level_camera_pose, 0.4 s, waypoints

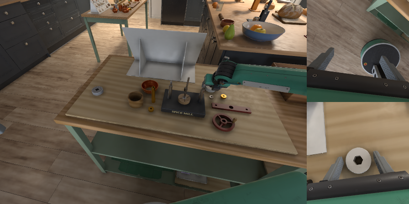R 316 496 595, 11 82 56, 98 0 -20, 72. L -489 336 205, 0 100 0, 98 0 21, 110. Base. Camera 527, 0 72 69, 100 0 0
R579624399511582556598500480072 L378584301500600500598500521110 B500500500

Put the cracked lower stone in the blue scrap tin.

R563595387510582557599500483072
